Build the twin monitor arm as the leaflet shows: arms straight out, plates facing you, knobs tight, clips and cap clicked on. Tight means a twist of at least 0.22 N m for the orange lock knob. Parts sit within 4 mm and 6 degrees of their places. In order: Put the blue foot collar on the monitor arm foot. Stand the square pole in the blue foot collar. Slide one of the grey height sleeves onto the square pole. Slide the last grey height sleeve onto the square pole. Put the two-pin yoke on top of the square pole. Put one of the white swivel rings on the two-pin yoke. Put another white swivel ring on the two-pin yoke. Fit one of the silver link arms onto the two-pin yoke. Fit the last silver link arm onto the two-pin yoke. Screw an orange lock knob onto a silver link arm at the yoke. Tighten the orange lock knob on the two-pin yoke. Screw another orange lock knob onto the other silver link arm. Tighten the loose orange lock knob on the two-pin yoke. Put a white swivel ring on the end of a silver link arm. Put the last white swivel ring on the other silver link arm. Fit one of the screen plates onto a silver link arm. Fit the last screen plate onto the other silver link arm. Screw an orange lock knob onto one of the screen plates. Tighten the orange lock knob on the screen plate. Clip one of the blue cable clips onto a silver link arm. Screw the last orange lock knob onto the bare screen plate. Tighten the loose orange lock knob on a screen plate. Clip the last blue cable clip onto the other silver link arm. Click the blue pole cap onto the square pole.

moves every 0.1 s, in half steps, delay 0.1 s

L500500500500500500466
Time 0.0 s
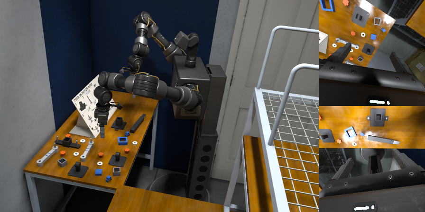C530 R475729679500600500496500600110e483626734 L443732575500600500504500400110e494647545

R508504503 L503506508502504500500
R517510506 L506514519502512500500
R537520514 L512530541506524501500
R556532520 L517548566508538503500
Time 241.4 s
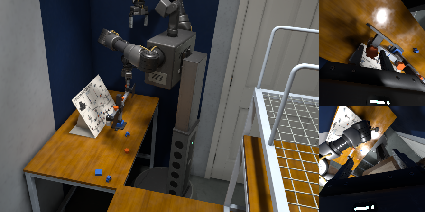C530 R476636739500600500577500564110e530567781 L459750745500600500531500405044e430648702

L500500500500384500500
L502500500500386500500
L500500500500384500500
L500500500500384500500
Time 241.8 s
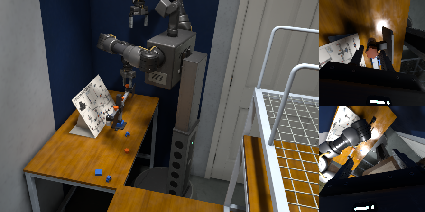C530 R476636739500600500577500564110e530567781 L459750745500600500588500453044e428654700

L500500500500384500500e496516496
L500500500500386500500e502500504
L500500500500384500500
L500498500500384500500e502494504
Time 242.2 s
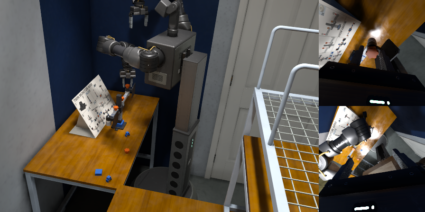C530 R475636739500600500577500564110e530567781 L459750745500600500598499519044e427657699

L500500498498384500500
L500500500498384500500e502494500
L502500500500382500500e502498502
L500500500500384500500
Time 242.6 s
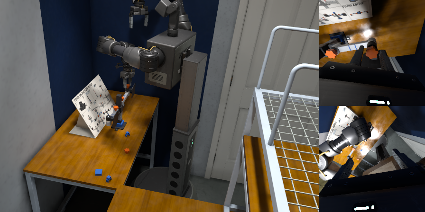C530 R476636739500600500577500564110e530567781 L459750745500600500549500587044e427658699

L500500500500384500500e500502502
L500500498500386500500
L500500498500384500500e502492504
L500498500500384500500
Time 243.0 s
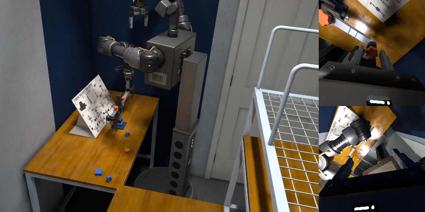C530 R476637739500600500577500564110e530567780 L459751745500600500484500599044e427658699

L500500500500384500500e502494502
L502500500500384500500e502498502
L500500500500388500500
L500500500500404500500e502494502
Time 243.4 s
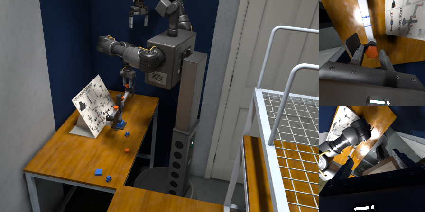C530 R476636739500600500577500564110e530567781 L459750745500600500414500551044e427657699

L500500500500426500460
L500498500500458500460
L500500500500482498460
L500500500500496498465
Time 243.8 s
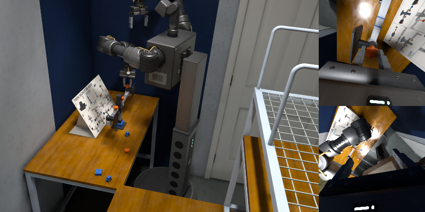C530 R476636739500600500577500564110e530567781 L459750745500600500400500510033e427657699

L500500500500508500500
L500500498500546500500e503482506
L500500498500588500500
L500500500500612500500
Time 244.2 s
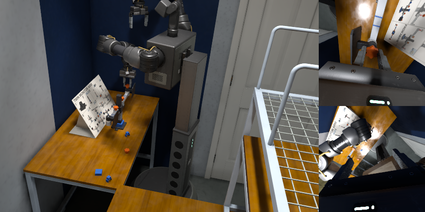C530 R476636739500600500577500564110e530567781 L459750745500600500402500519032e427656700

L500500500500620500500
L500500500500620500500e509466509
L500500500500620500500
L500500500500620500500
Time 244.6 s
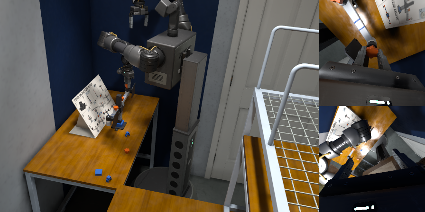C530 R476636739500600500577500564110e530567781 L459750745500600500451500587032e429651701

L500500500500622500500e504486502
L500500500500622500500
L500500500500620500500e500500500
L500500500500622500500
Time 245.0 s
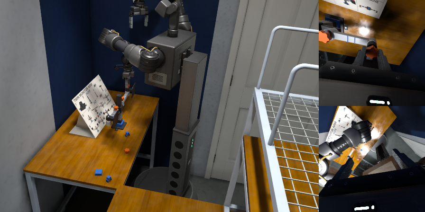C530 R476636739500600500577500564110e530567780 L459751745500600500529500596032e431647702

L500500500500622500500e496504498
L500500500500622500500
L500500500500620500500e496506498
L500500500502620500500
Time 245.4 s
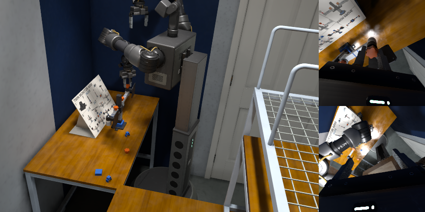C530 R476636739500600500577500564110e530567780 L459751744500600500590500545032e431647703

L500500500502618500500e496502498
L500500500500622500500e500498500
L500500502500622500500e496506498
L500500502500622500500
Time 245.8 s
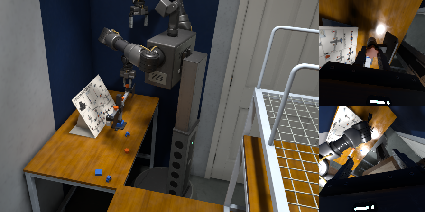C530 R476636739500600500577500564110e530567781 L459751744500600500594500467032e431646703

L500500500502620498500e498502498
L500500500502620500500e494502495
L500500500500620500500e494510495
L500500500500620500500
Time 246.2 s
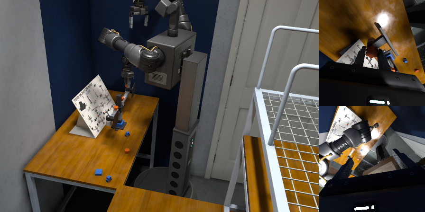C530 R476636739500600500577500564110e530567781 L459751744500600500542500409032e431646703

L500500500500620498500
L500500500500620498500
L502500500500614500500
L502500500500576500500
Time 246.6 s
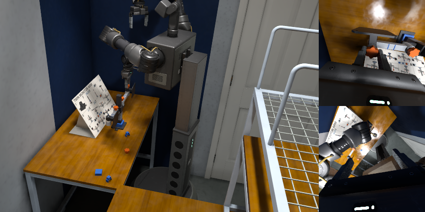C530 R476636739500600500577500564110e530567780 L459751745500600500464500407032e432644704

L500500500500534500500
hold
hold
hold
hold
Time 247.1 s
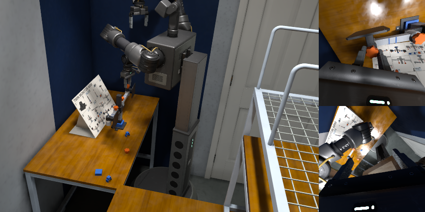C530 R476636739500600500577500564110e530567780 L459751745500600500443500418032e434641705

L500500500500500500512
hold
hold
hold
L500500498500478500500
